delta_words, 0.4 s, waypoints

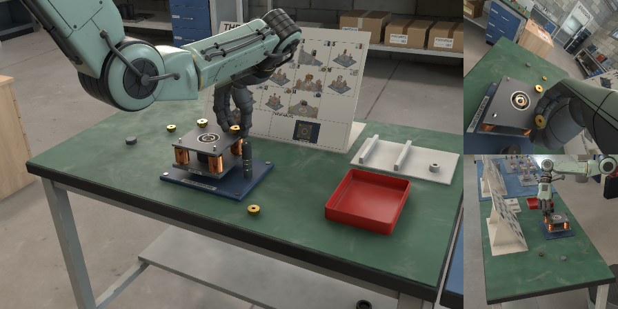R -14 456 983, 0 100 0, -61 0 79, 32, tips 19 30 149, 31 80 150, 8 81 150, -13 49 80. Base. Camera 565, -2 47 88, 100 5 0

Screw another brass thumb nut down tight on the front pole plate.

R right 2 away 1 ccw 37 close 2t500502499i499500500m499500500r500500500 B500500500
